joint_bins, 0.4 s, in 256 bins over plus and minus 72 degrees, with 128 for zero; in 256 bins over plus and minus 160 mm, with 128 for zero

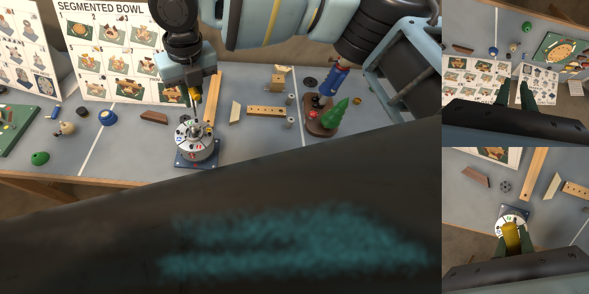R joints 104 19 -86 95 91 -94 -113, 448 -38 194, 0 0 -100, 17 -99 0, 18. L joints 147 77 -118 122 82 -72 25, 467 380 315, 58 -1 -82, 30 94 19, 21. Torso joints 493. Base. Head -15 60. Camera 110 -17 540, 48 -13 -87, -26 -97 0

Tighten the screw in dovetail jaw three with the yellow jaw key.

126 128 127 129 126 130 129 0 128 128 128 128 128 128 128 50 128 128 128 128 128 128
